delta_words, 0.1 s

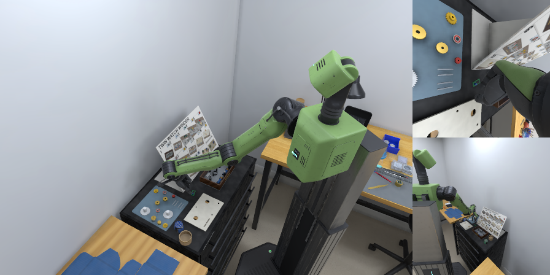R -68 1197 964, 57 79 -24, -15 39 91, 7, tips 15 31 125, 15 63 125, 7 44 74, -10 41 66. Base. Camera 2147, 1 66 76, 100 -2 0

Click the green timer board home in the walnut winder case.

R right 2 down 3 away 7 tipaway 3 cw 7 tipright 2 close 1t500500500i500500500m500500500r500500499 B500500500
